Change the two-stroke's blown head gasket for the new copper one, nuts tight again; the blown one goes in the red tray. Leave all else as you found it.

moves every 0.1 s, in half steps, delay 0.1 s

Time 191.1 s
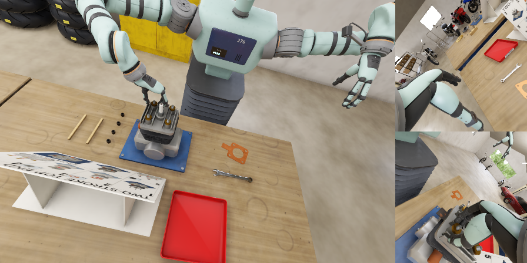C553 R489614357500600500599500485026t513517605i521554606m506557605e430567421 L628569351500600500515500599081t513510603i518411604m503410605e686553417

R499488503i499497498
R499480503m500498499
R499476503t500502500
R501474502i500498500
R501470502
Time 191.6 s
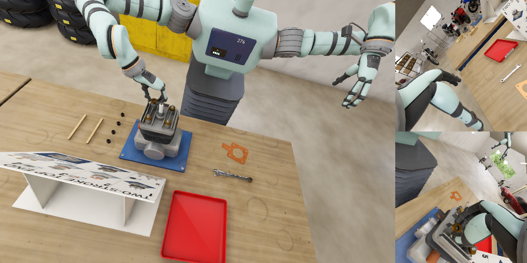C553 R489610357500600500599500485017t512524604i520553605m505553604e431565422 L628569351500600500515500599081t513510603i518411604m503410605e686553417

R499466503t501503500
R495456504i499497499m500499500
R491448508t501504499
R472462521m500498500
R448482536
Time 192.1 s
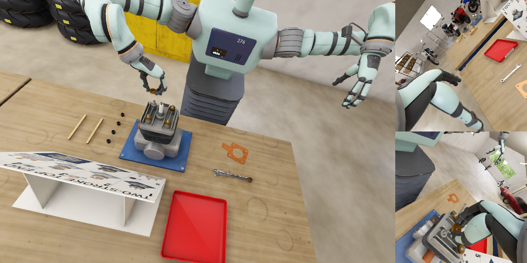C553 R487600358500600500599500485016t513524604i520552605m505553604e431562423 L628569351500600500515500599081t513510603i518411604m503410605e686553417

R424494551
R407500561t500505499i500497500
R401514563
R405530562t501506499i500496499m500498499
R420552552m500497499
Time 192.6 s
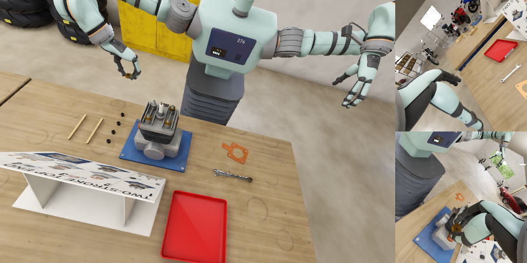C553 R463601372501600499599499485015t513524604i520552606m505553605e427559443 L628569351500600500515500599081t513510603i518411604m503410605e686553417

R439572540i499496499
R459586527
R477596517
R489600509
R495600504
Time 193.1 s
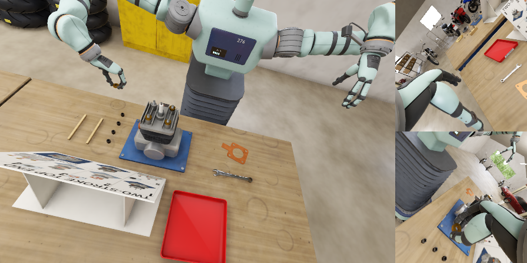C553 R450627380501600500599499485015t513524604i520552606m505552604e427561450 L628569351500600500515500599081t513510603i518411604m503410605e686553417

R502598504
R502598504
R501592502e495534465
R501580502
R503556501
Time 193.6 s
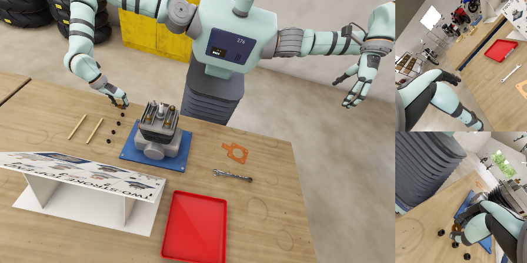C553 R450652380501600500599499485015t513524604i520552606m505552604e425568443 L628569351500600500515500599081t513510603i518411604m503410605e686553417

R501534502
R501514502t500505499m500498500
Rt500504499i500497499m500499500
hold
hold
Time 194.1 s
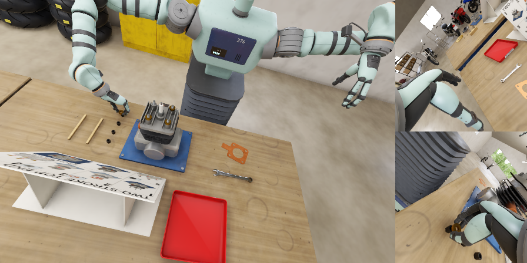C553 R450660381500600500599500485015t513524604i520552606m505552605e425573440 L628569351500600500515500599081t513510603i518411604m503410605e686553417

hold
hold
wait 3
R503504503
R505512507
R505512507
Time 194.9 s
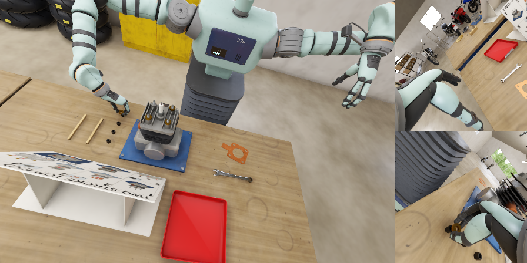C553 R450661381500600500599500485015t513524604i520552605m505552605e425573439 L628569351500600500515500599081t513510603i518411604m503410605e686553417

R502510504
R502504504
hold
R501498502
hold
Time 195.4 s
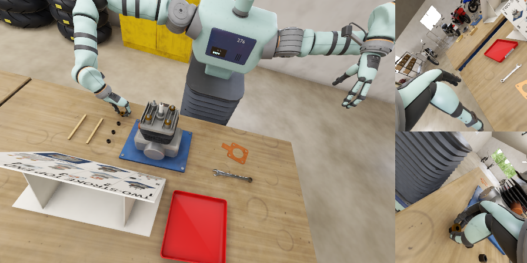C553 R451663381500600500599500485015t513524604i520552605m505552605e425574439 L628569351500600500515500599081t513510603i518411604m503410605e686553417

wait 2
R501498502500498500500t500502500i500499500
Rt500499500i500499500m500499500
R501498502500498500500i500501500m500501500
R501496502500498500500t500498500i500502500m500502500
R501494502500498500500t500498500i500503500m500503500
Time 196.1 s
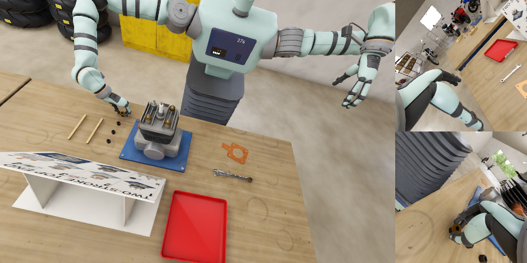C553 R451663381500600500599500486017t513522605i520552606m505552605e425574439 L628569351500600500515500599081t513510603i518411604m503410605e686553417

R501490502500498500500t500497500i500503500m500504500
R500480500t500495500i500508500m500507500
R500468500t500496500m500506500
R501444502
R501420502m500502500
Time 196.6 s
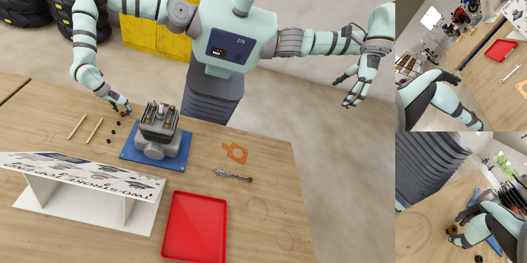C553 R451659381500600500599500488029t512518604i520560606m505560605e425572440 L628569351500600500515500599081t513510603i518411604m503410605e686553417

R501400502
R501386502
R504380500
R505380498
R517382488
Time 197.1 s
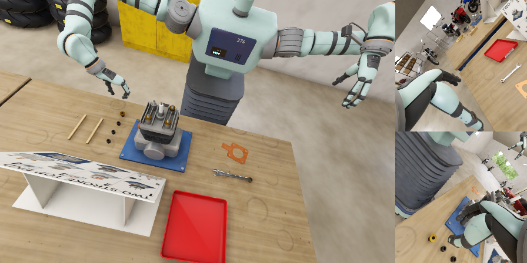C553 R451631381500600500599500488032t512517604i520562606m505562605e426561449 L628569351500600500515500599081t513510603i518411604m503410605e686553417

R529388476
R546402460500502500500
R564418448
R578442435
R586464427e508512409
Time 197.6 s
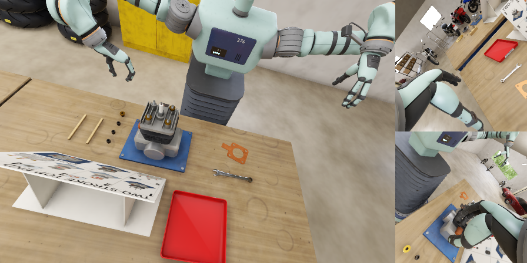C553 R463602371499600500599501487032t512517604i520562606m505562605e427560439 L628569351500600500515500599081t513510603i518411604m503410605e686553417

R590482426499502498500e517506405
R592492427e525512402
R592496427
R590500426
R582502433
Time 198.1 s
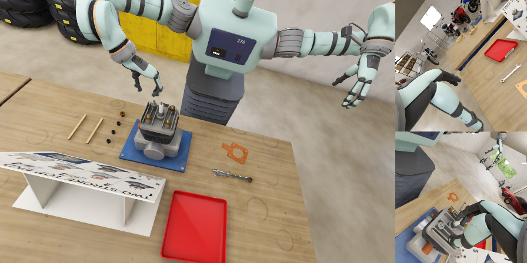C553 R486598352499600501599501486032t512517604i520562606m505562605e433562418 L628569351500600500515500599081t513510603i518411604m503410605e686553417

R568506446
R544528465
R525548482497502499500
R508554494
R500552500
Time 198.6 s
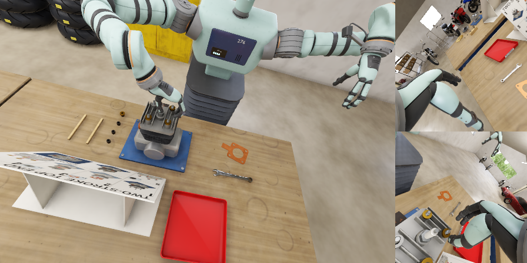C553 R502605339500600501599500486032t512517604i520562606m505562605e442567402 L628569351500600500515500599081t513510603i518411604m503410605e686553417

R499540503
R499526503
R501512502
hold
R499500503
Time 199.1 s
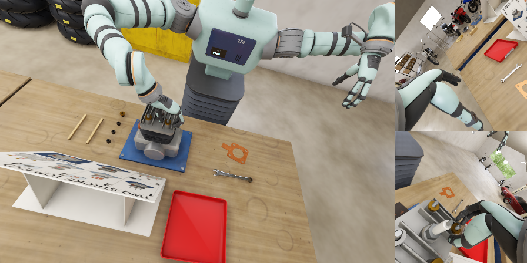C553 R502614339500600500599500485031t512517604i520561606m505561605e441571402 L628569351500600500515500599081t513510603i518411604m503410605e686553417

Ri499501500
Rt500503500i499497500m500499501
Rt500506500i500494500m500496501
R497502503
Rt500505500i500500499m500496500
Rt500504500m500495500
Rt500499500m500495500
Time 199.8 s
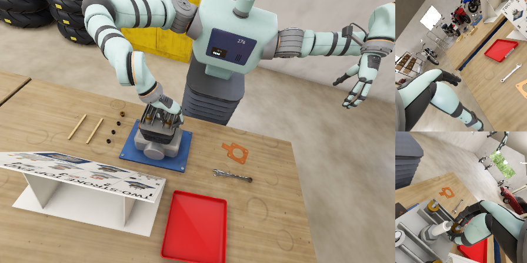C553 R503614339500600500599500485024t512522605i520559606m505557605e441571402 L628569351500600500515500599081t513510603i518411604m503410605e686553417

R497500503t500499500m500495500
R499498503t501502499i500499500m500499499
R496494502t501507499i500498500m500498499
R496488502i500498500
R499480503t501507499m500497499
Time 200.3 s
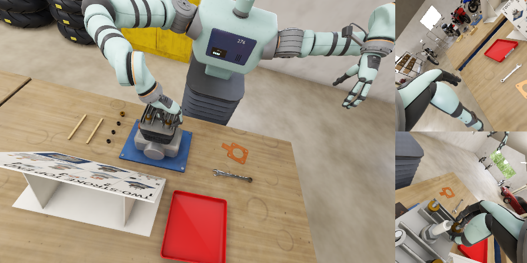C553 R502614339500600500599500485020t513525604i520560605m505554605e441571402 L628569351500600500515500599081t513510603i518411604m503410605e686553417

R502474504i500497500m500497500
R502472504t500505499
R501472502t500504499i500498500m500498500
R499468503i500498499m500498499
R497462503t499500501i500496500m500496500
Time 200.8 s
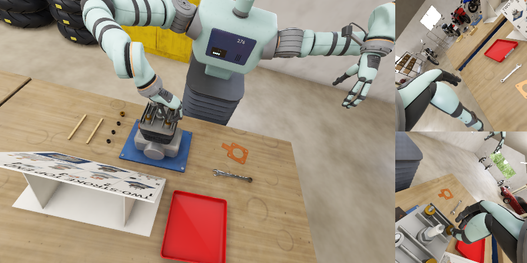C553 R502608339500600500599500485011t513531603i520557605m505551605e441568402 L628569351500600500515500599081t513510603i518411604m503410605e686553417

R497476503
Rt499500501m500497501
Rt500503501i500496501m500496501
Ri500496500m500496500
Rt500504500i500495500m500495500
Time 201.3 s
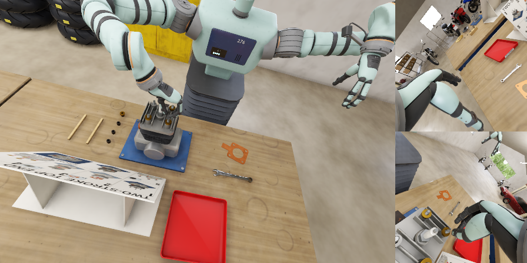C553 R502604339500600500599500485004t513532605i520552606m505546606e442566402 L628569351500600500515500599081t513510603i518411604m503410605e686553417

R497498503t500505500i500494500
R492504506i500495500
R486512508i500494500
R480520509t500504498i500498499m500498498
R476522510t500506498i499498499m500497498
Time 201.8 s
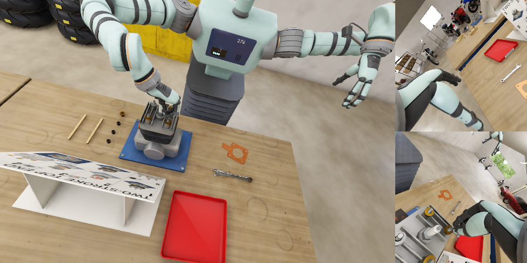C553 R500605339500600500599500485000t513535605i520545606m505543606e441567403 L628569351500600500515500599081t513510603i518411604m503410605e686553417

R476522510t500503499i499499499m500498499
R476522510t500503499i500500499
R476522510t500503499i500501499
R476522510
R476522510
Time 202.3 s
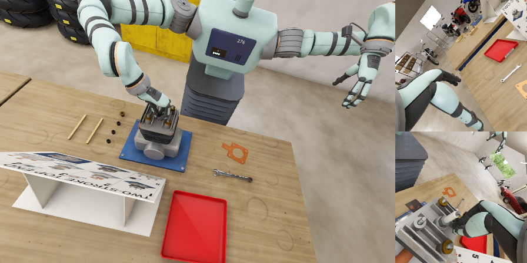C553 R493613342500600500599500485000t512535605i519542605m505542606e437570408 L628569351500600500515500599081t513510603i518411604m503410605e686553417

R476522510
R474530511t501502500
R470540511t502500500i500499499m500495498
R465550511t503502500i500497498m499489496
R495500498500500500500i500498498
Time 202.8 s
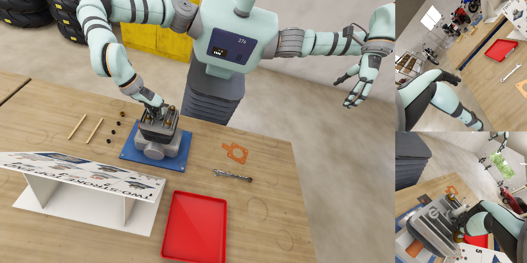C553 R489615343500600498599499486000t510546601i519543606m506549608e435571411 L629569352500600500515500599081t513510603i518411604m503410605e686553417

R492502497500500500500i500497498
R492502497500500500500i499497498
hold
hold
R492504501
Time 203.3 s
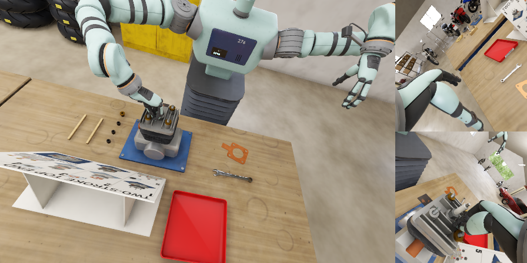C553 R489615343502600498599498486000t511546602i520544606m505549609e435571411 L628569351500600500515500599081t513510603i518411604m503410605e685553417

R492504501
R494502501
hold
R496500502t502500500i500499499
Ri501499499
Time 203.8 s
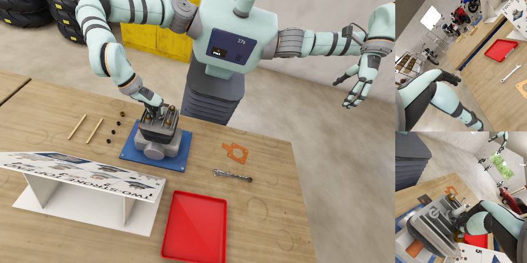C553 R489615343501600498599498486000t511544602i520542606m505548609e435571411 L628569351500600500515500599081t513510603i518411604m503410605e685553417

R498498501t501501499i501499499
hold
R499496503
R497490503t502502499
R496480502t502503500i499500500
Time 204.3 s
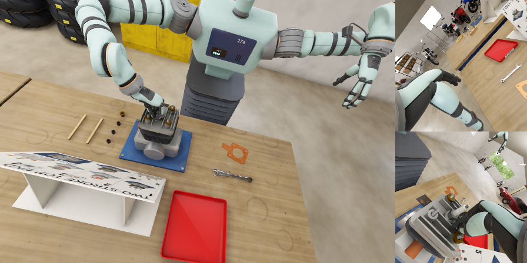C553 R490614343501600498599499486000t511542602i520540605m505546608e435571411 L628569351500600500515500599081t513510603i518411604m503410605e686553417

R498466501t502497502i500503501m500495497
R500456500t502497501i500503500
R505452496t502496501i500503500m500497497
R508454492503500501500i500502500
R508464492
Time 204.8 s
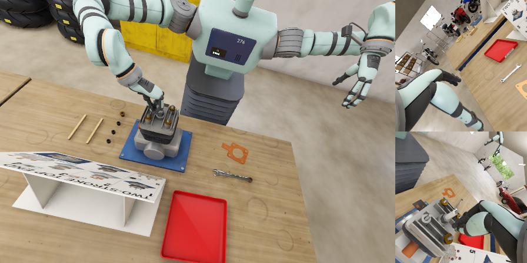C553 R489605343501600498599499485000t511541603i520541605m505545608e436567410 L628569351500600500515500599081t513510603i518411604m503410605e686553417

R506476493501500502500t502498500i501502500
R501486497i501503500
Rt502498500
Rt502499500i501502500m499496498
Rt502500500
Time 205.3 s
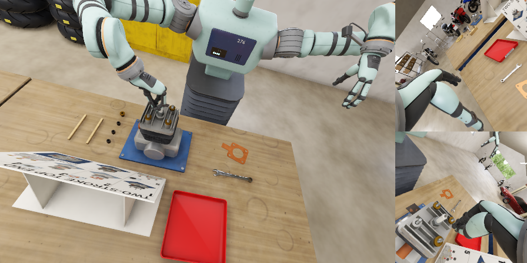C553 R490600341500600500599500485000t511540602i520540605m505545607e438565408 L628569351500600500515500599081t513510603i518411604m503410605e686553417

hold
R501498502i501503501
Rt502499500
R501498502
hold
R501498502
Ri501502501
hold
R502494504t501497500i502505501m500499499
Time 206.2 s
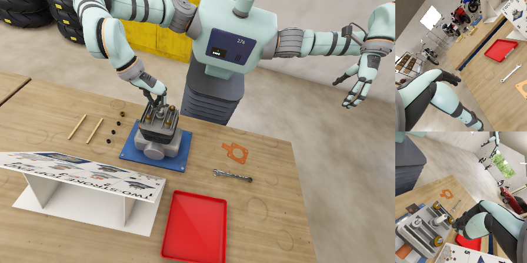C553 R491600341500600500599500485000t511540602i520541605m504545607e438565407 L628569351500600500515500599081t513510603i518411604m503410605e686553417

R505488502502500499500t501488502i502510502m500507500
R519488498t501479502i502517501m500514501
R543494494t500479502i501517501m500517500
R551510493t500486500i500513499m501512499
R543532494t500493500i498506499
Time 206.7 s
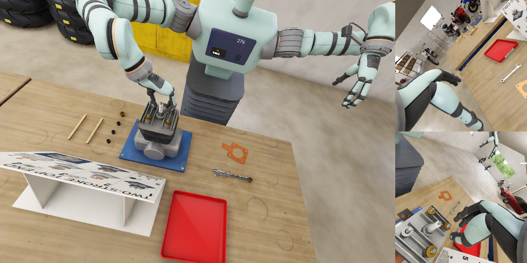C553 R499600340500600501599500486029t512519604i523560607m504560606e441565403 L628569351500600500515500599081t513510603i518411604m503410605e686553417

R527534497
R509516500
hold
Rt501501501i499499500m500499500
hold
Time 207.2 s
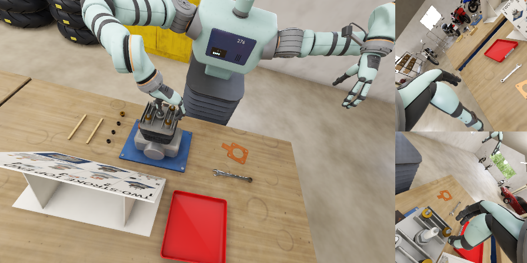C553 R502605339500600501599500485034t512516604i521562606m505562606e442568402 L628569351500600500515500599081t513510603i518411604m503410605e686553417

hold
Rt500501500
hold
R499510503
R499536503
R501546502
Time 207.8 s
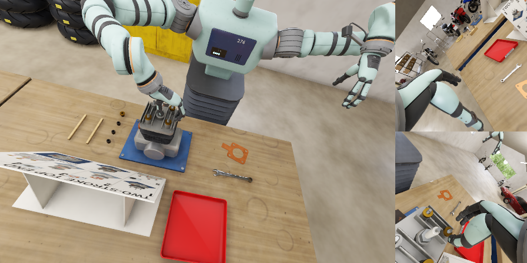C553 R502607339500600501599500485031t513517605i520561606m505561606e442568402 L628569351500600500515500599081t513510603i518411604m503410605e686553417

R501536502
R499520503
hold
hold
R499502503
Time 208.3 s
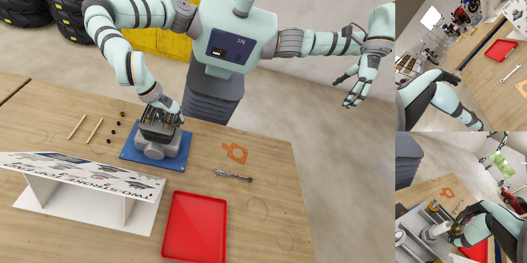C553 R502614339500600500599500485031t513517605i520561606m505561605e441572402 L628569351500600500515500599081t513510603i518411604m503410605e686553417

hold
Rt500505500i500493500m500496501
R496502502
Rt500505500i500492499m500495500
R495504502t500505500i500497499m500495500
Rt500500499m500495500
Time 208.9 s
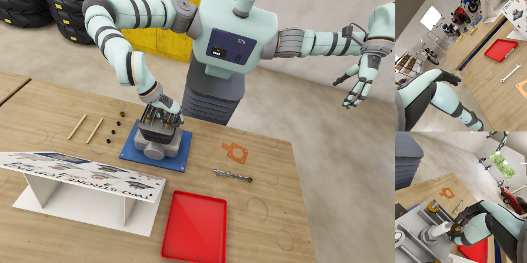C553 R503614339501600500599499486024t513521605i520558606m505557605e441572402 L628569351500600500515500599081t513510603i518411604m503410605e686553417

Rm500495500
Rt500499500m500495500
Rt500501500m500499499
R495500502t500506499i499494498m500498498
R495498502t501507499m500497498
R496492502
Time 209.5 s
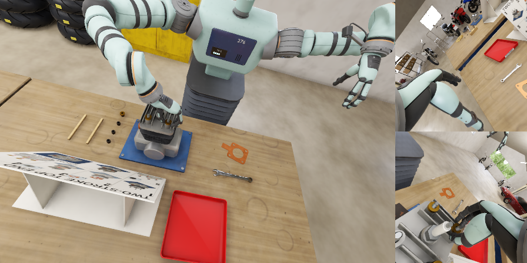C553 R503614339500600500599500485022t513522604i520559606m505554605e441572402 L628569351500600500515500599081t513510603i518411604m503410605e686553417

R496486502i499493499m500497499
R497478503
R500474504t500502500i500499501
R502472504i500499500m500498500
R501468502t499503500i500498500
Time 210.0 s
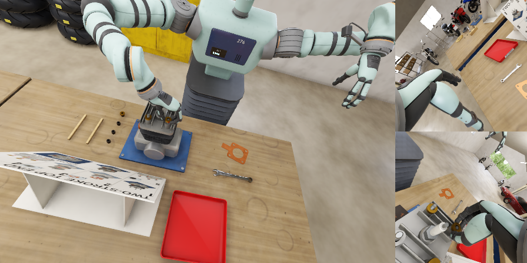C553 R502610339500600501599500485016t513524604i520554605m505552605e441570402 L628569351500600500515500599081t513510603i518411604m503410605e686553417

R496462502m500497499
R493450503t500504499i500498499m500497499
R480452509t500505498i500497499
R457472517t500505499
R430488524
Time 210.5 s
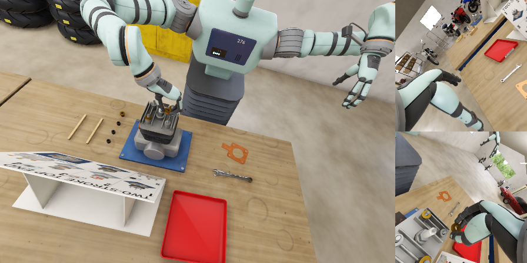C553 R500600339500600500599500486015t513524604i520553605m505551605e441566403 L628569351500600500515500599081t513510603i518411604m503410605e686553417

R404496531
R392498537
R388500538t501506498m500496499
R387512537501500502500t501507498
R391528535i499497499
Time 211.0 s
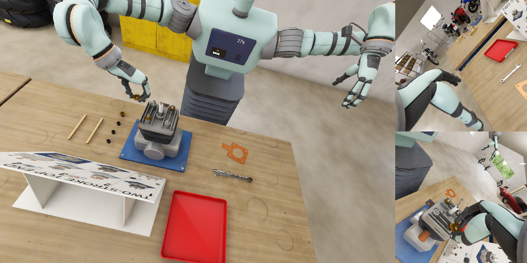C553 R471599348501600500599499485015t513525604i520553605m505551605e431564421 L628569351500600500515500599081t513510603i518411604m503410605e686553417

R404546531
R422564526 L501498502
R443580520e493518514
R463590514t500506499i500497500m500497499e495520504
R480594509
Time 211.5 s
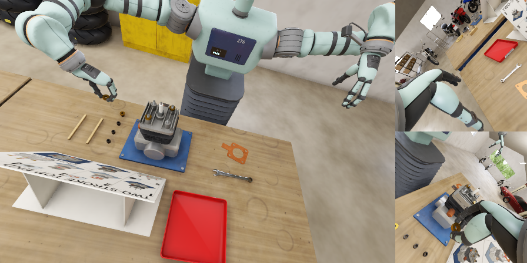C553 R450614354500600500599500485014t513525604i520553605m505551605e428567427 L628569351500600500515500599081t513510603i518411604m503410605e686553417

R492598506t500507498
R497598503
R501598502m500496499
R501594502
R502586504
